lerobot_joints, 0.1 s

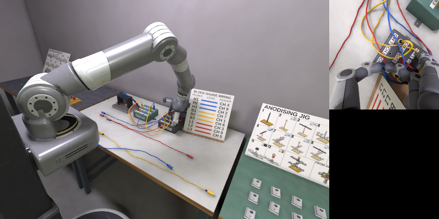R joints 30 63 33 80 -41 59 -45, 674 -55 75, -6 18 -98, 83 56 5, 5, tips 0 -17 158, 30 95 176, 0 11 161, -30 95 176. Torso joints 851. Camera -100 -551 667, 70 52 -49, 61 -79 4
{"j1.pos": 30.1, "j2.pos": 63.3, "j3.pos": 32.7, "j4.pos": 79.7, "j5.pos": -41.4, "j6.pos": 59.2, "j7.pos": -44.6, "grip.pos": 3, "thumb_x.pos": 0.0, "thumb_y.pos": -17.0, "thumb_z.pos": 158.2, "index_x.pos": 30.3, "index_y.pos": 94.6, "index_z.pos": 176.4, "middle_x.pos": 0.0, "middle_y.pos": 11.4, "middle_z.pos": 160.7, "ring_x.pos": -30.3, "ring_y.pos": 95.5, "ring_z.pos": 175.6, "t1.pos": 850.8}

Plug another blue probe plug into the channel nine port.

{"j1.pos": 29.6, "j2.pos": 64.7, "j3.pos": 32.3, "j4.pos": 79.0, "j5.pos": -41.6, "j6.pos": 59.0, "j7.pos": -44.6, "grip.pos": 0, "thumb_x.pos": 0.0, "thumb_y.pos": 4.3, "thumb_z.pos": 145.0, "index_x.pos": 30.3, "index_y.pos": 94.0, "index_z.pos": 176.2, "middle_x.pos": 0.0, "middle_y.pos": -19.9, "middle_z.pos": 138.4, "ring_x.pos": -30.3, "ring_y.pos": 95.2, "ring_z.pos": 175.7, "t1.pos": 849.7}
